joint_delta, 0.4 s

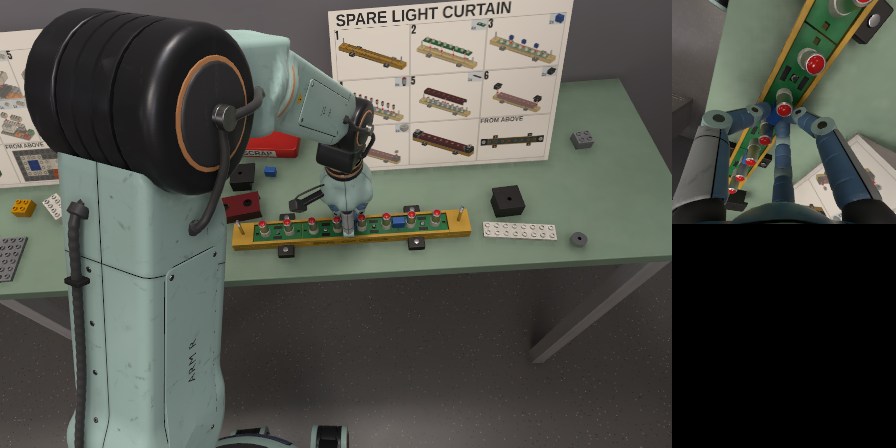R joints 23 23 110 6 38 -27, 410 -184 37, 2 0 -100, 100 -1 2, 9, tips 0 -25 146, 6 2 148, -6 2 148. Torso joints 253. Base. Camera -29 -196 722, 53 5 -85, -3 -100 -7

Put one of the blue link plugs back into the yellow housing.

R500500500500500500532t500485500i518511499m482511499 B500500500
